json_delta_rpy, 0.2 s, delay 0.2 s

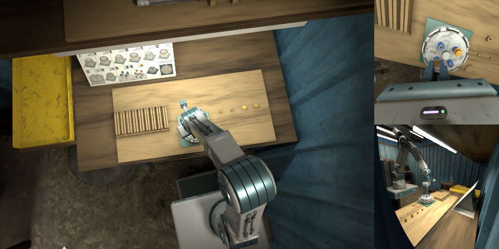R 442 63 119, 0 0 -100, 26 -97 0, 12. Base. Camera 284 122 1128, 18 -5 -98, -23 -97 0

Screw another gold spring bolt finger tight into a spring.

{"arm": {"position": {"x": -0.7, "y": 0.1, "z": -0.1}, "rotation": {"roll": -0.8, "pitch": 0.1, "yaw": -19.7}, "grip": 0.08}}
